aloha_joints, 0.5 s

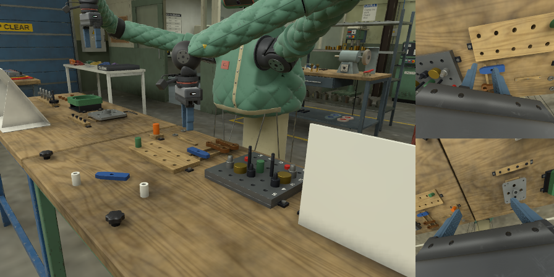R joints 107 48 -85 104 -75 104 -122, 737 -229 363, 0 0 -100, 0 -100 0, 110. L joints -46 128 35 118 106 -64 31, 672 338 131, 0 0 -100, -32 -95 0, 34. Torso joints 664. Base. Camera 1212 1075 382, -61 -73 -31, -77 64 1
[-0.796, 2.229, 0.612, 2.063, 1.846, -1.119, 0.538, 0.31, 1.862, 0.841, -1.484, 1.818, -1.309, 1.811, -2.125, 1.00, 0.664, 0.000, 0.000, 0.000]

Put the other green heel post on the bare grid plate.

[-0.918, 2.474, 0.722, 1.971, 1.922, -1.031, 0.739, 0.31, 1.862, 0.842, -1.483, 1.820, -1.309, 1.811, -2.123, 1.00, 0.664, 0.000, 0.000, 0.000]
